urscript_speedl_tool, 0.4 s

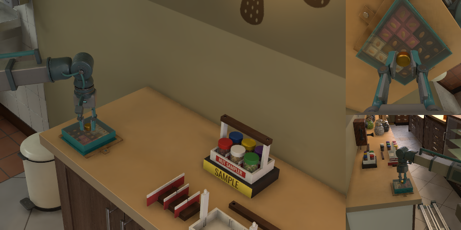R -272 959 1409, 0 100 0, -100 0 2, 25. Base. Camera 1023, 1 54 84, 100 -2 0

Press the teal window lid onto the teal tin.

speedl(in_tool([0.000, 0.000, 0.017, 0.00, 0.00, 0.00]), a=5)
rq_move(218)
set_base([0.000, 0.000, 0.000])
